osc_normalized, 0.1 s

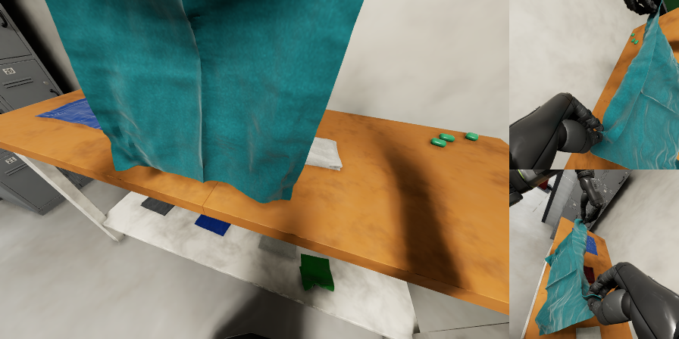R 396 -127 1299, 8 11 -99, 76 64 13, 0, tips 14 46 121, 22 55 125, 4 55 125, -12 50 122, -28 53 110. L 548 159 1291, 22 -7 -97, -47 87 -16, 0, tips 14 -40 125, 22 -51 126, 3 -50 126, -13 -47 121, -28 -48 110. Head -10 30. Camera 203 -15 1213, 71 -15 -69, -16 -99 4

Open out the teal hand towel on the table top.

[0.004, 0.000, 0.001, 0.000, 0.000, 0.000, 1.00, 0.000, 0.000, 0.000, 0.000, 0.000, 0.000, 0.000, 0.000, 0.000, 0.000, 0.000, 0.000, 0.000, 0.000, 0.000, 0.005, 0.000, 0.000, 0.000, 0.000, 0.000, 1.00, 0.000, 0.000, 0.000, 0.000, 0.000, 0.000, 0.000, 0.000, 0.000, 0.000, 0.000, 0.000, 0.000, 0.000, 0.000, 0.000, 0.000]
